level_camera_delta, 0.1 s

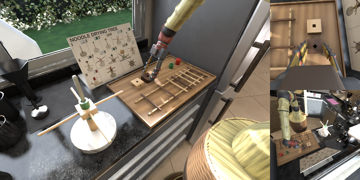R 76 495 689, -39 87 -32, -63 0 78, 57. Camera 536, -1 67 75, 100 1 0

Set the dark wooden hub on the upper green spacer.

R500490500500500500489
